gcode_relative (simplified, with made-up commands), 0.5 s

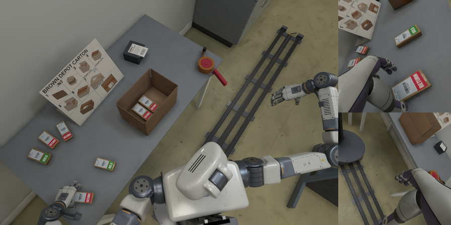R 379 -546 234, -4 -17 -98, 23 96 -17, 96, tips 15 -12 123, 21 106 124, 4 107 125, -12 107 122, -28 104 102. L 123 568 75, -5 2 -100, -97 24 6, 76, tips 15 -1 124, 24 -92 125, 6 -92 125, -10 -40 66, -22 -39 59. Base. Camera 8 160 1227, 39 -10 -92, -17 -98 3

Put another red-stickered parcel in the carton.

T2 G91 G1 X-1.1 Y-1.3 Z-47.8 A-0.7 B0.1 C0.0 S58.3
T2 M100 (thumb) 0.2 -8.3 0.0
T2 M100 (index) 0.0 10.0 0.0
T2 M100 (middle) 0.0 9.9 0.0
